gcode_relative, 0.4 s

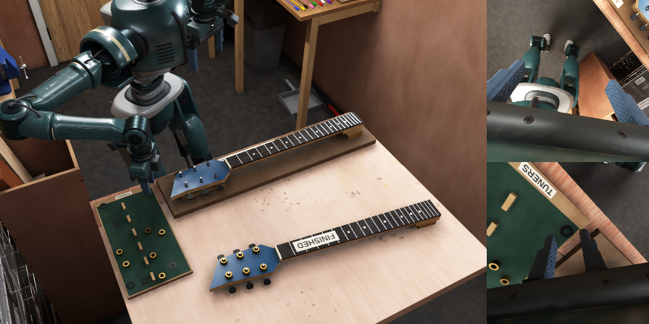R 307 -381 1005, 0 0 -100, -45 89 0, 32. L 284 -52 1245, 0 0 -100, 0 -100 0, 110. Base. Camera 1033 -986 2036, -38 58 -72, 83 56 0

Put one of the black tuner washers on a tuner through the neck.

T1 G91 G1 X-0.3 Y-0.4 Z-12.7
